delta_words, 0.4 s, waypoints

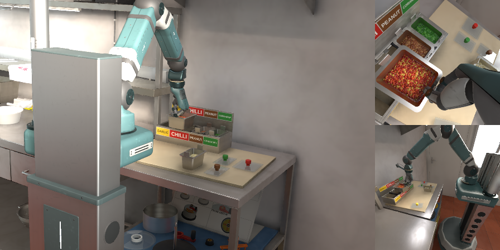R -41 438 1846, -46 78 41, 66 62 -44, 0, tips 38 51 118, 21 43 118, 5 40 64. Base. Camera 1395, 1 25 97, 100 -5 0

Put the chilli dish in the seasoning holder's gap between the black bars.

R right 20 down 2 away 38 cw 1t481511496i500497498m500500500 B500500500
